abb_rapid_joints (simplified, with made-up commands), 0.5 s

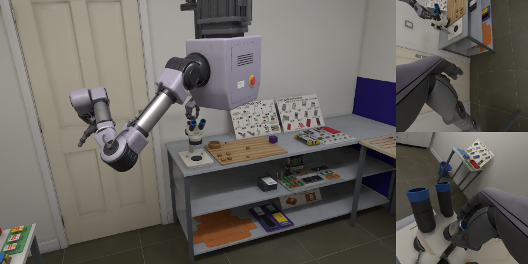R joints 44 32 50 60 -101 -92, 546 -465 1093, 0 0 -100, 21 98 -1, 31, tips 15 23 124, 22 68 125, 5 71 125, -11 40 66, -27 38 60. L joints 8 49 127 68 -90 -59, 451 359 1212, 34 25 -90, -12 97 23, 96, tips 15 12 123, 26 -106 124, 5 -106 125, -16 -106 122, -40 -102 103. Torso joints 762. Base. Camera -615 1000 1639, 58 -75 -33, -80 -60 -5
T_ROB_R: MoveAbsJ [43.8,31.7,49.6,59.5,-100.8,-92.1], v10, fine, tool0;
T_ROB_R: g_MoveTo 31.1;
T_ROB_R: Set_thumb [14.9,23.1,124.5];
T_ROB_R: Set_index [22.3,67.9,125.1];
T_ROB_R: Set_middle [5.0,70.6,124.9];
T_ROB_R: Set_ring [-11.3,40.0,65.7];
T_ROB_R: Set_little [-27.1,37.7,59.6];
T_ROB_L: MoveAbsJ [8.0,48.9,126.8,67.9,-90.3,-58.9], v10, fine, tool0;
T_ROB_L: g_MoveTo 96.0;
T_ROB_L: Set_thumb [15.0,12.1,122.7];
T_ROB_L: Set_index [25.9,-105.5,124.4];
T_ROB_L: Set_middle [5.0,-106.2,125.2];
T_ROB_L: Set_ring [-16.1,-106.4,122.0];
T_ROB_L: Set_little [-39.8,-102.4,102.6];
Set_torso [761.6];
Set_base [0.0,0.0,0.0];

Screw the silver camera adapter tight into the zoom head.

T_ROB_R: MoveAbsJ [22.7,37.3,79.3,61.0,-77.6,-45.4], v300, fine, tool0;
T_ROB_R: g_MoveTo 11.1;
T_ROB_R: Set_thumb [18.6,59.6,110.4];
T_ROB_R: Set_index [21.4,50.2,119.1];
T_ROB_R: Set_middle [5.0,53.6,118.1];
T_ROB_R: Set_ring [-11.3,40.0,62.7];
T_ROB_R: Set_little [-27.1,37.7,57.6];
T_ROB_L: MoveAbsJ [8.1,48.8,126.8,67.9,-90.3,-58.9], v10, fine, tool0;
T_ROB_L: g_MoveTo 95.7;
T_ROB_L: Set_thumb [14.9,12.2,122.7];
T_ROB_L: Set_index [25.5,-106.2,124.2];
T_ROB_L: Set_middle [5.0,-106.3,125.1];
T_ROB_L: Set_ring [-16.6,-106.4,122.1];
T_ROB_L: Set_little [-39.7,-102.5,102.5];
Set_base [0.1,-0.1,0.0];
